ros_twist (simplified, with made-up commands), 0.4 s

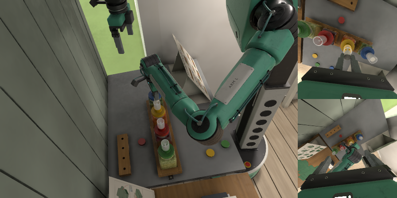R 594 187 613, 0 0 -100, -20 -98 0, 110. L 515 175 272, 0 0 -100, 33 -95 0, 22. Base. Camera 431 874 1062, 11 -65 -75, -99 -2 -13

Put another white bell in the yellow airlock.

right_twist: {linear: {x: 0.000, y: 0.000, z: 0.000}, angular: {x: 0.00, y: 0.00, z: 0.00}}
right_gripper: {position: 0.110}
left_twist: {linear: {x: 0.001, y: -0.001, z: -0.018}, angular: {x: 0.00, y: 0.00, z: 0.00}}
left_gripper: {position: 0.016}
cmd_vel: {linear: {x: 0.000, y: 0.000}, angular: {z: 0.000}}
